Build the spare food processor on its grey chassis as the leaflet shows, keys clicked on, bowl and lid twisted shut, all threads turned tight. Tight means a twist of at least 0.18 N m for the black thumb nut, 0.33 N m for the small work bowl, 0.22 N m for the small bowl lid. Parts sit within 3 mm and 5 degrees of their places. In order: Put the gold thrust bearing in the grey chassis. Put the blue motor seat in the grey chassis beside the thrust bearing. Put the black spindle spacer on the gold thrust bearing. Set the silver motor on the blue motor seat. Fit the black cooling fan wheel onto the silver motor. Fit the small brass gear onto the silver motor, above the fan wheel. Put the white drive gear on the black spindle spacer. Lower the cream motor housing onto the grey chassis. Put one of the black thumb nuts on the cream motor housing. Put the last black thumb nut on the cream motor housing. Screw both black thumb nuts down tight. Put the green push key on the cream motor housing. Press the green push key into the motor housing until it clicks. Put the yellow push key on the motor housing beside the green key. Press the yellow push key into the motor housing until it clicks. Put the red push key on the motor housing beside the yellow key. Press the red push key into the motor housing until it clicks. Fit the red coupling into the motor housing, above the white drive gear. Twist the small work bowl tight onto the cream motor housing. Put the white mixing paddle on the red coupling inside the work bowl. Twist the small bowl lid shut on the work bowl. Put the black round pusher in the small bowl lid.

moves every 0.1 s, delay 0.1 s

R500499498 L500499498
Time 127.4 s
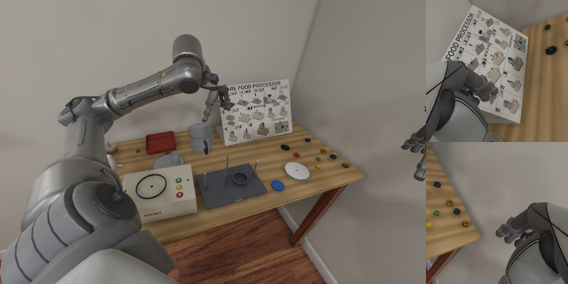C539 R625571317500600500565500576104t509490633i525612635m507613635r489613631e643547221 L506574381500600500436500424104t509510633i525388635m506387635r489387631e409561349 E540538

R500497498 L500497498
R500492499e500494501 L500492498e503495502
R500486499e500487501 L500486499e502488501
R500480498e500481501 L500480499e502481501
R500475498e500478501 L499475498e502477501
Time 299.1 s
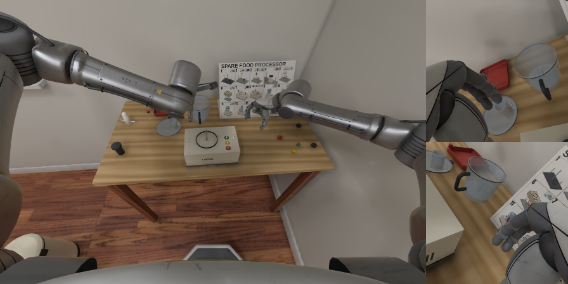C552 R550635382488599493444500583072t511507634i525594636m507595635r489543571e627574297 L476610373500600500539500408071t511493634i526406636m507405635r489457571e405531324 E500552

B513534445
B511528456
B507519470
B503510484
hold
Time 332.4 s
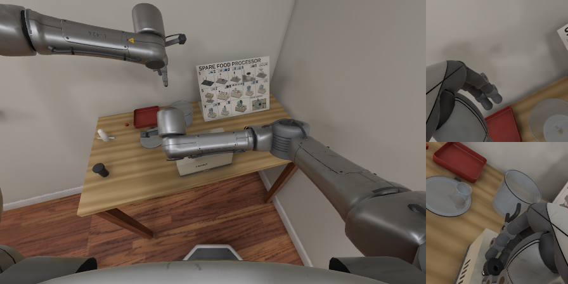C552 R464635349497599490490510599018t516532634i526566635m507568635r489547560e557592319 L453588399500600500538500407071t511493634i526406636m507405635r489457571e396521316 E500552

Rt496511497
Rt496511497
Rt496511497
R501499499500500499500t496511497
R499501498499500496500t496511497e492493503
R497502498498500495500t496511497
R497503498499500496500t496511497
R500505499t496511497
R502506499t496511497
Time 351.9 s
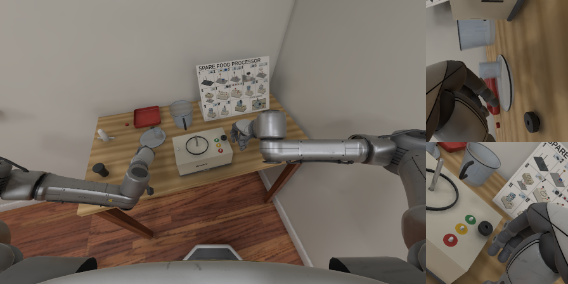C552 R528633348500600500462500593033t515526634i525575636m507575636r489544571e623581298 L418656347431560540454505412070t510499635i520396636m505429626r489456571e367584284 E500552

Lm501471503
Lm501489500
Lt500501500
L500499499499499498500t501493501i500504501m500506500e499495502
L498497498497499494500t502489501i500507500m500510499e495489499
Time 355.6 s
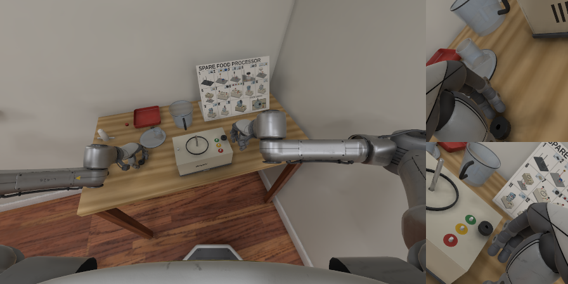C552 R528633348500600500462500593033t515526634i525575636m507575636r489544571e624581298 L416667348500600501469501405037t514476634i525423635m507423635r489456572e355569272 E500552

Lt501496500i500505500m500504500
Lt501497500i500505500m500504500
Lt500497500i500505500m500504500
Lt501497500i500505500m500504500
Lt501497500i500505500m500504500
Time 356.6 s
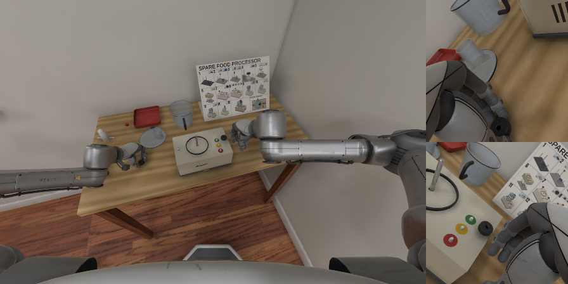C552 R528633348500600500462500593033t515526634i525575636m507575636r489544571e624581299 L416667348500600501469501405021t515471634i526435635m507432635r489456572e355569272 E500552

Lt501488497r500500497
Lt501489497i499507498m500505498r500500497
Lt501490497r500500497
Lt501490497m499506498r500500497
Lt501490497r500500497
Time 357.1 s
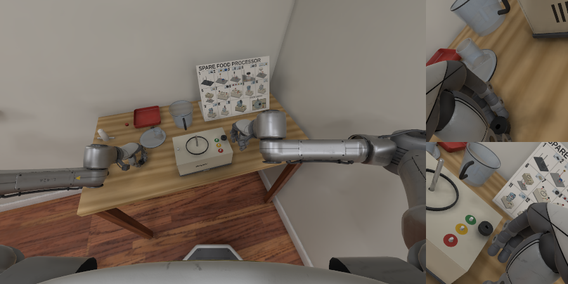C552 R528633348500600500462500593033t515526634i525575636m507575636r489544571e624581299 L416667348500600501469501405018t515468634i526435635m507432635r489456567e355569272 E500552

Lt501489497i499506498r500499497
L502497499t501489498r500499497
L507488500t501489498m500504499r500499497
L514477500t501489498e501485509
L525470500t501488497r500499498e503483514
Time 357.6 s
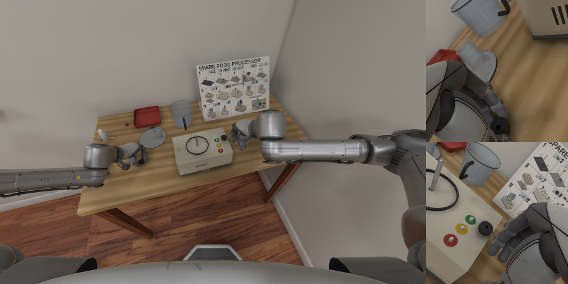C552 R528633348500600500462500593033t515526634i525575636m507575636r489544571e624581298 L418664349500600502469502405018t515469634i526436635m506433635r489455562e355566273 E500552

L534467500t500489497m500505498e506487518
L538467500t500489497r499499499e508491520
L539467500t500489497e510492522
L540467500500500500500t500489497r500499500e512493524
L540467500t500489497e514493526
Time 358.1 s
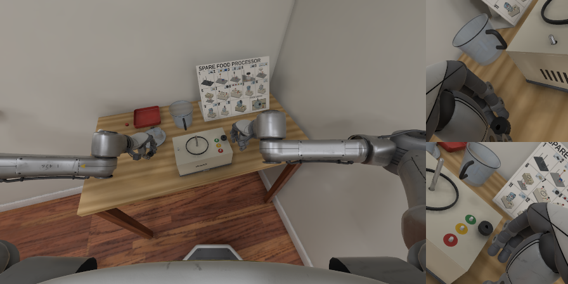C552 R528633348500600500462500593033t515526634i525575636m507575636r489544571e623581298 L436647349500600502469502405018t515469634i526436635m507433635r489454560e359561283 E500552

L541469500t500489497
L541471501t500489497
L543476501t500489497
L541484500t500489497
L529501500t500489497e520510522
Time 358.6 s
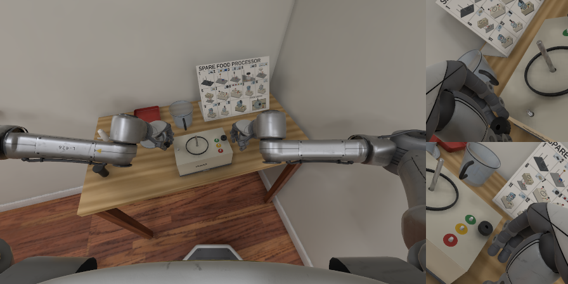C552 R528633348500600500462500593033t515526634i525575636m507575636r489544571e623581298 L459632349500600502469502405018t515469634i526436635m507433635r489453560e370561298 E500552

L515514500t500489497e513513512
L505513499t500489497
L501505498t500489497
Lt500489497
Lt500489497
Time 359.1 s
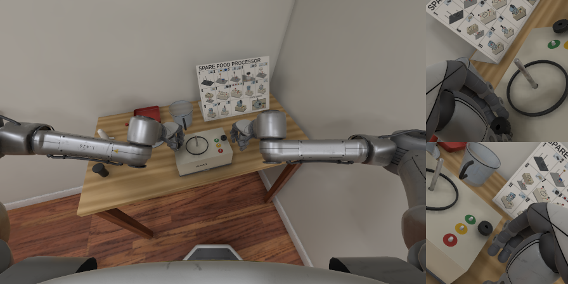C552 R528633348500600500462500593033t515526634i525575636m507575636r489544571e623581298 L465636349500600502469502405018t515469634i526436635m507433635r489453560e373564300 E500552

Lt500489497
Lt500489497
Lt500489497
Lt500489497
Lt500489497
L500502499t500489497
L499504500t500489497
L499505500t500489497
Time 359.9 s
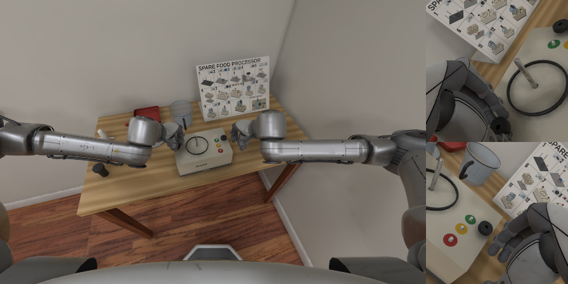C552 R528633348500600500462500593033t515526634i525575636m507575636r489544571e623581298 L464637350500600502469502405018t515469634i526436635m507433635r489453560e373565300 E500552

L500505499t500489497
L501505498t499489497
L501504498t499489497
L500502499t499489497
Lt499489497i499505499
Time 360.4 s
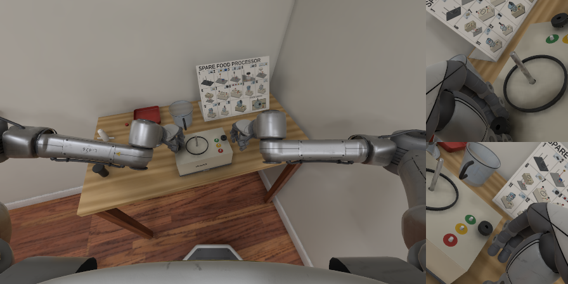C552 R528633348500600500462500593033t515526634i525575636m507575636r489544571e623581298 L464640350500600502469502405018t515468634i526436635m507433635r489453560e373567300 E500552

Lt499489497
Lt499489497
Lt499492498i499504499m500504499
Lt500497499i500501499m500501499
Lt500501500i500499500m500499500
hold
Lt500501500i500499500m500499500
Li500499500m500499500
Lt500503500i500497500m500497500
Lt499505500i500492500m500494500r500501503
Li500492500r500501506
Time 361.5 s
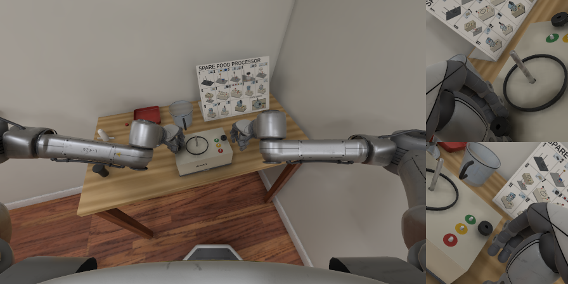C552 R528633348500600500462500593033t515526634i525575636m507575636r489544571e623581298 L464640350500600502469502405027t515473634i526430636m507428635r489453561e373567300 E500552

Lt500502500r500501506
L500498499t500499500r500501506
L500490499r500502505
L500482499
L501479498r500501502
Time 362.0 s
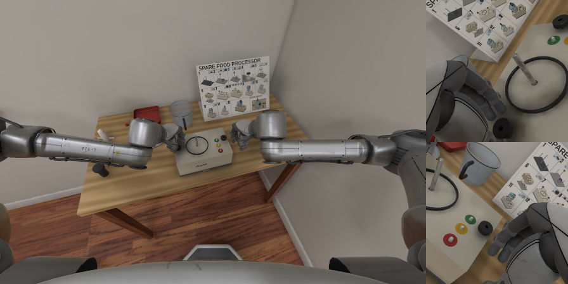C552 R528633348500600500462500593033t515526634i525575636m507575636r489544571e623581298 L464636350501600502469502405033t515474634i526425636m507425635r489456570e373565300 E500552

L500481498
L500488499
hold
hold
hold
L501499499e501511498
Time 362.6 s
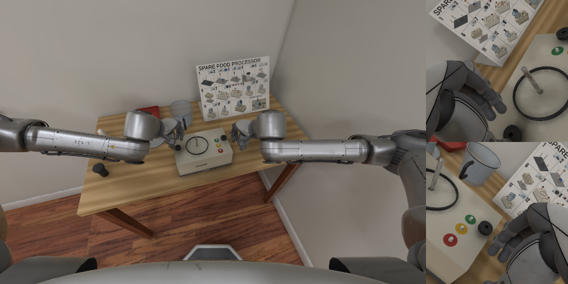C552 R528633348500600500462500593033t515526634i525575636m507575636r489544571e623581298 L464631350500600502469502405033t515474634i526425636m507425635r489456571e372561300 E500552

Le499526492
Le499535488
Le501538487
Le504539487
Le506540486
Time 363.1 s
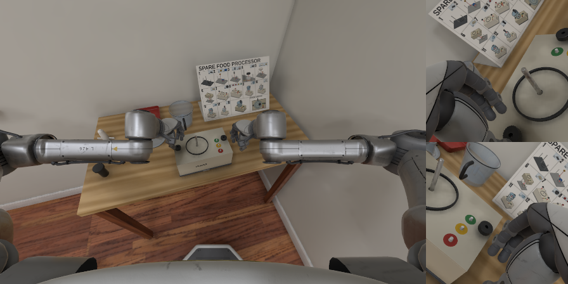C552 R528633348500600500462500593033t515526634i525575636m507575636r489544571e623581298 L464631350501600501469501405033t515474634i526425636m507425635r489456571e372579294 E500552

Le507534488
hold
L500499499
hold
hold
Re498510497
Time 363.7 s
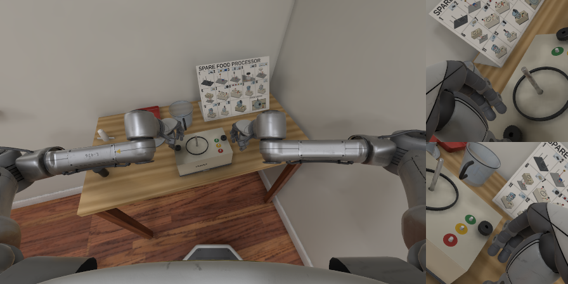C552 R528633348500600500462500593033t515526634i525575636m507575636r489544571e623581298 L464631350500600502469502405033t515474634i526425636m507425635r489456571e373587291 E500552

Re496521492
Re494528489
Re493528489
hold
hold
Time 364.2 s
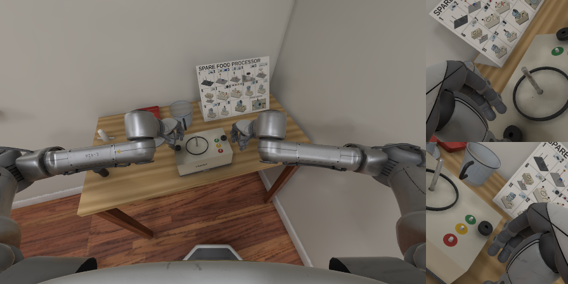C552 R528633348500600499462501593033t515526634i525575636m507575636r489544571e621593294 L464631350500600502469502405033t515474634i526425636m507425635r489456571e373587291 E500552

hold
R499499500501495500500t500499500i500501500m500501500 L500499499500495500500t500501500i500499500m500499500
R498499501501490500500 L500499499500491500500
R498499502500487500500 L501498499500487500500
R498498502500484500500 L501498499500484500500
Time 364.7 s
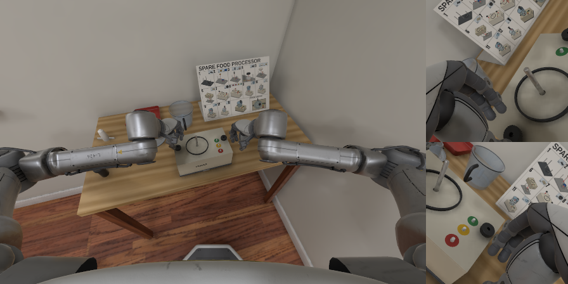C552 R527633349500600500453500588034t514525634i525576636m507576636r489544571e623590294 L464631350500600501477502403034t514474634i526424636m507424635r489456571e376590292 E500552

R497498502500482501500 L501498499500483500500
R497498503500482501500 L500498499500483501500
R497498503500483501500 L500498499500483501500
R497498503500483500500 L501498499500483501500
R497498503500482500500 L501498499500483500500
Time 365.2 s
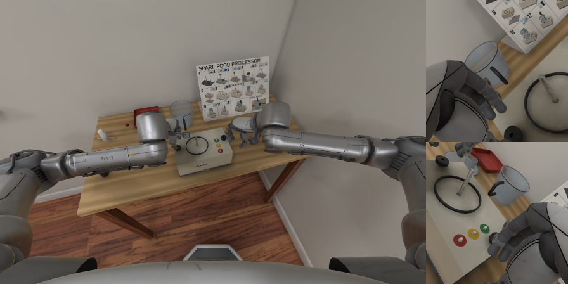C552 R526633350500600500428500569035t514525634i525576636m507576636r489544571e625582296 L464631350500600501509501400034t514475634i526424636m507424635r489456571e384597295 E500552

R497498502500482501500 L500498499501484500500
R497498502499482501500 L500498499500484501500
R497498502499482500500 L500499499500484501500
R497498503500483500500 L501502499500487501500e516507507
R496498503500483500500 L501505499500490501500
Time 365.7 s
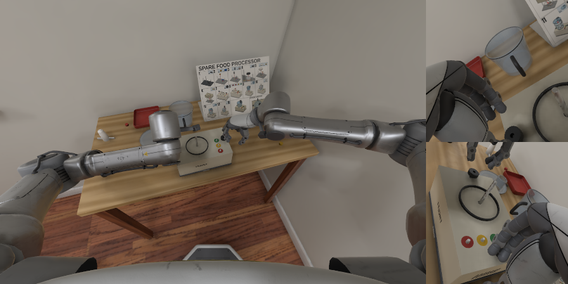C552 R524632352500600500409500541035t514525634i525576636m507576636r489544571e624572302 L464630350500600502538501408034t514475634i526424636m507424635r489456571e393602298 E500552

R496498503500483500500 L500503499
R496498502500482500500
R497498502500482500500 L499499499500500500500
R497498502500483500500
R496498503499483500500
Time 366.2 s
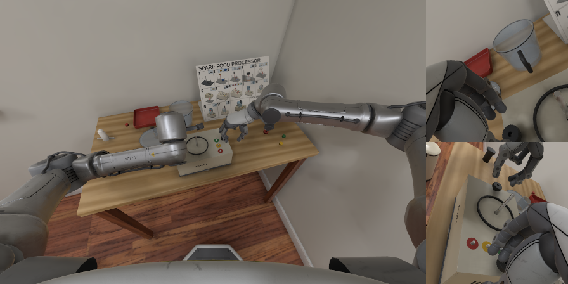C552 R522632354500600500400500509035t514525634i525576636m507576636r489544571e619566307 L464632350499600501544502410034t514475634i526424636m507424635r489456571e394603298 E500552

R496498503499482500500
R497498503500482500500
R496498502500482500500
R496498502500483500500
R496498502500483500500
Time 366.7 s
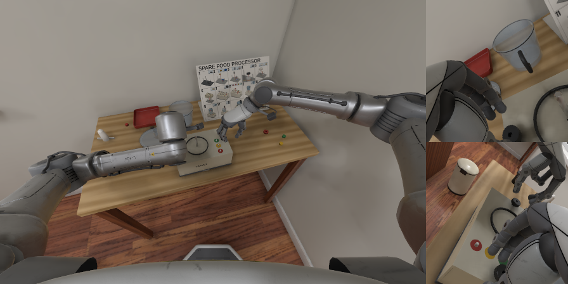C552 R520631356499600499403499476035t514525634i525576636m507576636r489544571e611566313 L464632350499600501544502410034t514475634i526424636m507424635r489456571e394603298 E500552

R497498502500482500500
R497498503500482500500e478499513
R497499503500483499500
R496498503500483499500
R496498502500483499500
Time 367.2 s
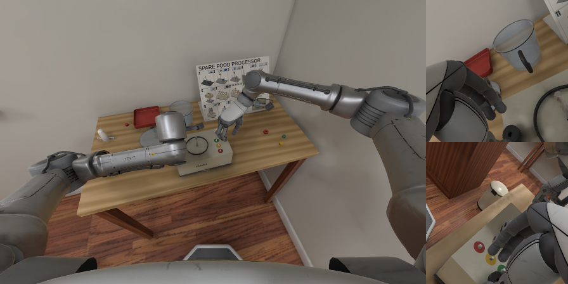C552 R519631358499600499416499446035t514525634i525576636m507576636r489544571e601566319 L464632350499600501544502410034t514475634i526424636m507424635r489456571e395603298 E500552

R497498502500482500500
R497499502500482500500
R497498503500483499500
R497498503500483499500
R496498503500483500500
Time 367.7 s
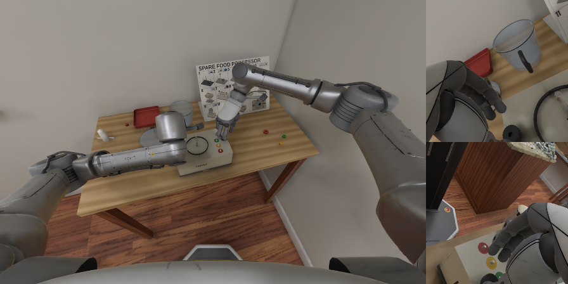C552 R517630360499600499439499421035t514525634i525576636m507576636r489544571e590567324 L464632350499600501544502410034t514475634i526424636m507424635r489456571e395603298 E500552

R496499502500482500500
R497499502500482499500e472495508
R497499502500483499500
R497499502501484499500
R498502501501486500500
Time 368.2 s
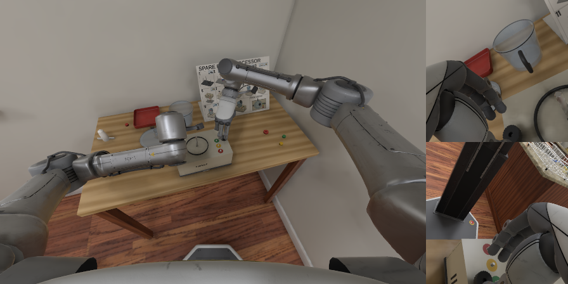C552 R515630362499600498468498405035t514525634i525576636m507576636r489544571e578565327 L464632350499600501544502410034t514475634i526424636m507424635r489456571e395603298 E500552

R498505500500490500500
R500504500500495499500
hold
hold
hold
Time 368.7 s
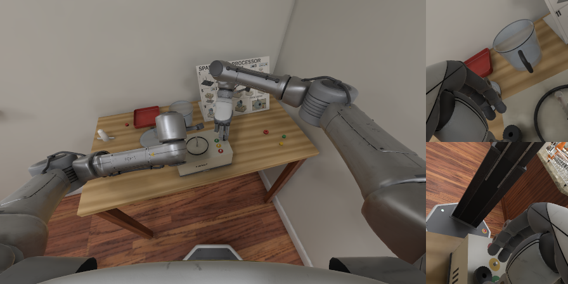C552 R515632363500600498480498402035t514525634i525576636m507576636r489544571e574566328 L464632350499600501544501410034t514475634i526424636m507424635r489456571e395603298 E500552

R500507498t500501500i500499499m500498499 L501507499t500499500i500501500m500501500
R499514498 L500515499
R499515498i500499500m500499500 L500516499
R500511498 L500512499
R501509499 L500509498
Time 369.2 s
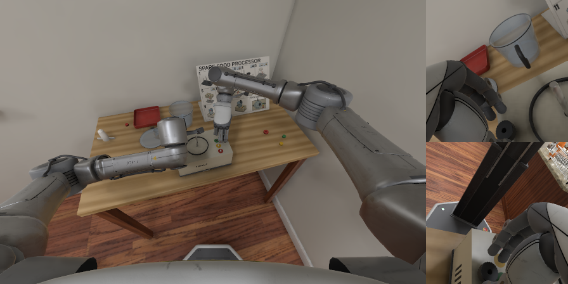C552 R514638362500600498479498402032t515526634i525575635m507575635r489544571e573570327 L464638350499600501544501410033t515474634i526425636m507425635r489456571e395606296 E500552

R501507499 L500507498
R501504498 L501504499
hold
hold
hold
R500499499500501500500t500503500i500496500m500496500 L500499499500501500500t501497500i500505500m500503500
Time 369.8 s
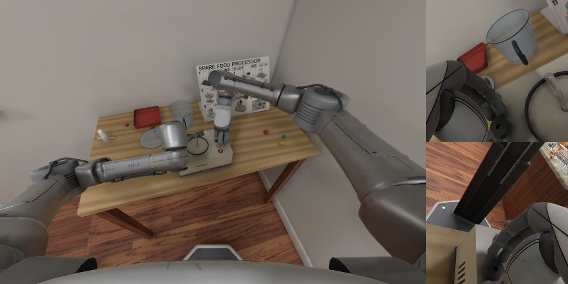C552 R514640362500600498479499402032t515526634i525574635m507575635r489544571e572571327 L464640350499600501544501410033t515474634i526425636m507425635r489456571e394607295 E500552

R500499499500502500500t501504500i500495500m500495500 L500499499500502500500t501495500i500506499m500504500
R500499498500503501500t501504500i500495500m500495500 L500499499500503500500m500505500
R501499498t501504500m500497500 L501499499500503500500t500499500i500501500m500501500
R501499498500502500500t500503499i500498499m500499499 L501499499500503500500t500492498i499504499m500503499r500500499e497495502
R501499499500506500500t501512497i499494498m500495498r500500498 L501499499500506500500t502480494i498510498m500507497r500500497e493493502
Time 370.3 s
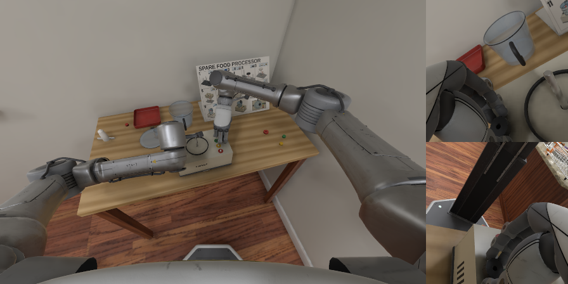C552 R514640363500600498476498403023t515530634i525568635m507569635r489544571e573571327 L464640350499600501540501408023t515470634i526431635m507429635r489456571e393605295 E500552

R501499498501524500500t502522493i499490497m499491496r500500497e521501497 L500499499501523500500t503469488i498515495m499513494
R501499498501543500500t503527490i498488496m499489495r500500497 L500499499501543500500t502473490i498511496m499510496r500500497
R501499498500552500500t502525491m500491496r500500497e550504486 L500498499500552500500t502474491i499511497r500500497
R501499498500554501500t502524492m500492497r500500497 L500498499500554499500t502476492i499509497m500508497r500500497
R501499498501555501500t502522493i499489497m500493498r500500497 L499498499500554499500t501479493i499508498m501507498r500500497
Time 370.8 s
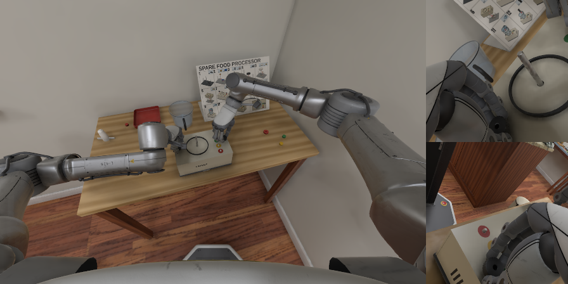C552 R514640363501600499417500444018t516532633i525567635m507566633r489544567e594572321 L465640349499600501468501405017t516467634i526435635m506433634r489456566e375589290 E500552

R501499498501554501500t501519494i499491497m500494498r500501497e546497479 L500499499500554499500t501483495i499506498m501505499r500499497e477446504
R501499498501551502500t501516495i499493498m500495498r500501497 L500499499500551498500t500488497i499504499m500503499r500499497
R500500498501547502500t500511497i499495498m500497499r500501497e529513479 L500499499499548498500t500492498i499502499m500501499r500499497
R499499497501543502500t500508498i499496499m500499500r500501497e518543473 L500499500499544499500t500495499i499500500m499500500r500499498
R500498498501540502500t500507498e508552473 L500499501500539499500t500495499i500501500m500500501r500498499e518456529
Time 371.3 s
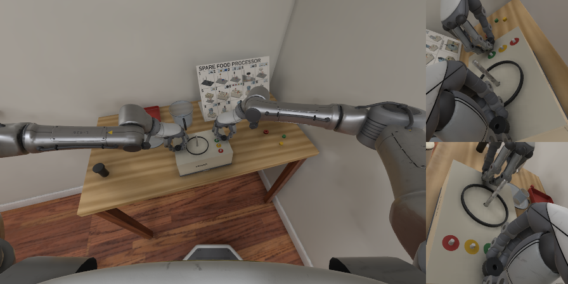C552 R514640363500600500405501531019t515531634i525567635m507566634r489545562e612578310 L464640349500600501405501468019t516468634i525434635m506432634r489455561e370559298 E500552

R500499498502539502500t500508498r500501498 L500498501500537500500t500492498i500503499m500502500r500499500e519483523
R499499498502543501500t500508498r500501499 L500498500499542500500t500489497i499505499m500503499e522510521
R498499499501550500500t500509498i499494499m500496499 L501499499499550500500t500491498
R498499499501553500500t500509498 L502498499499554499500t500491498i499506499m500505499r500500499
R499499499501553500500t500510498 L502498499499553500500t500491498m500504499
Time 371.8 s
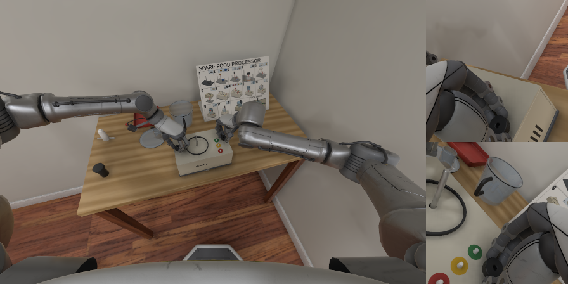C552 R514640363499600500461499592019t515531634i525567635m507566635r489546560e604602300 L464640349502600501413501549019t516468634i525434635m506431635r489454561e382560310 E500552

R499498499501536499500t500509498i500496499m500498499 L502498499499536500500t500492498i500504499m500503499r500499499
R499498498501515499500t500507499i500498499m500499500 L502498499499515501500t500494499i500503499m500502499
Rt500505499m500501500r500500501 Lt500495499i500502499m500501499r500500501
Rt500504499i500499499r500499503 Lt499497499i499501499m500500499r500501503
Rt500503500i500499500 Lt500497500m501500500
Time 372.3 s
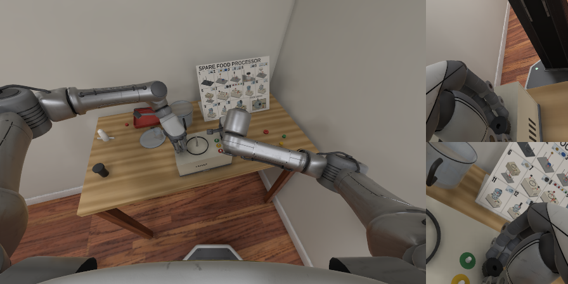C552 R514640363500600501492499600021t515531634i526567635m507568635r489546561e596608300 L464640349501600499432501574020t515469634i526434635m506431635r489454561e389562314 E500552

Rt500501500i500499500r500499500 Lt500499500i500501500m500500501r499500500
R500499499500497500500t500501500i500499500r500501498 L502499499500497500500t500499500i501500500r500499498e502497502
R500497499500480500500t500500499i500501500m500501500 L502497499500480500500t500500499m499500500
R500494499500459500500t500499500e534469505 L502494499500460500500t500500499i500499500m500499499
R500494498500450500500t500499500i500502500m500501500e538459508 L501494498500451500500t500501499i500499500m500498499
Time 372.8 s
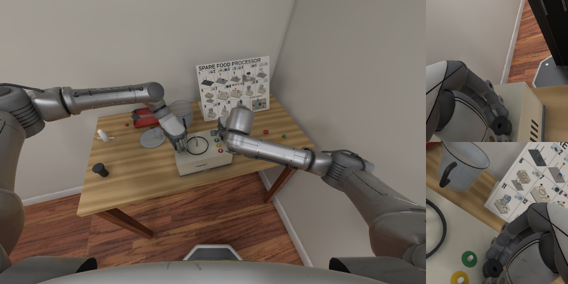C552 R514639363500600501463499593023t515529634i526568635m507569635r489546561e603602300 L464639349500600499414501550022t515470634i527433635m506431635r489453561e383559310 E500552

R501496498500449501500t500498500i500503500m500502500 L499497498501449500500t500502500i499497500m500497500
R502498499500453501500t499495500i500506500m500506500r500499502 L499499499501452499500t499505500i499493500m500494500r500501502
R502498500499458501500t500497500m500506500r500498505 L501499499501458498500r500502505
R502499500499460501500i500504500r500497507 L502500497501461498500t500502500m500497500r500501506e482521477
R502499500499459501500r500498507 L502500497501459499500r500501506
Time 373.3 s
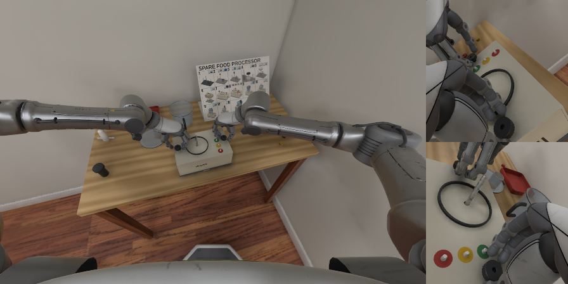C552 R514639363500600501406500533033t514525634i526575635m507575635r489544565e612580308 L464639350500600499405500469034t514475634i525425635m506425635r489455565e370557299 E500552

R502498500499456501500r500499505 L501500498501455499500r500501505
R501497499499452500500r500500503 L501499499502451499500r500502504
R500497499499448500500 L501499500502447500500
R500498499498445500500r500500501 L501499500502446501500
R500498499498444500500 L501500500502445501500r500500501
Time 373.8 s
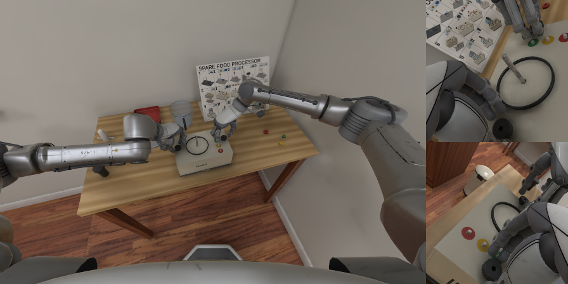C552 R514639363499600500416500446034t514525634i526575635m507575635r489543571e596573320 L464639350501600500467500406033t515474634i525425635m506424635r489457571e373586291 E500552

R500500498499445500500 L500502500501445501500e545546515
R500503498499445499500 L500504499501445501500
R500503498499458498500 L501503498501457502500
R500501498499479498500 L502502497500479502500
L501500498500494502500
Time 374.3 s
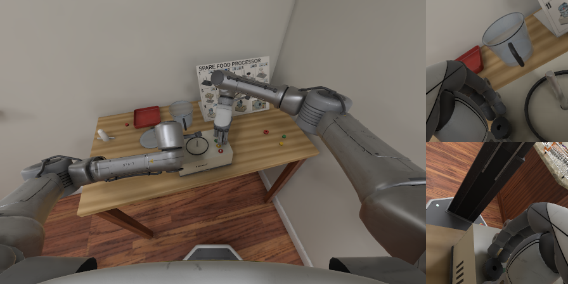C552 R514640362499600498479498402034t514525634i526575635m507575635r489543571e573572326 L464640349501600501544501410033t515474634i525425635m506425635r489457571e393605295 E500552

hold
L501499499
R501499499t501504500i500496500m500497500 Lt500498500i500503500m500503500
R501499499500502500500t501506500i500495500m500495500 L500499499500502501500t501496500i500505500m500504500e498496503
R501499498501503500500t501506500i500495500m500495500 L500499499500503500500i500505500m500504500e497495503
